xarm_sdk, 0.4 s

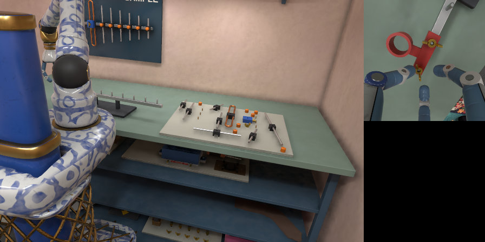R 421 368 116, -1 -1 -100, -99 16 1, 34, tips 0 -25 147, 22 12 147, -22 12 147. Base. Camera -657 -536 500, 89 20 -41, 25 -97 6
arm.set_servo_cartesian([421.4, 367.6, 115.8, 179.3, -0.4, -99.4])
arm.set_gripper_position(202)
arm.move_thumb(0.0, -24.8, 146.8)
arm.move_index(21.8, 12.3, 146.6)
arm.move_middle(-21.6, 12.3, 146.7)
base.move(0.0, 0.0, 0.0)

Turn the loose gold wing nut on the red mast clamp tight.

arm.set_servo_cartesian([421.4, 367.9, 113.5, 179.3, -0.2, -96.3])
arm.set_gripper_position(201)
arm.move_thumb(0.0, -25.1, 146.6)
arm.move_index(22.0, 12.4, 146.4)
arm.move_middle(-21.5, 12.2, 146.7)
base.move(0.0, -0.1, 0.0)
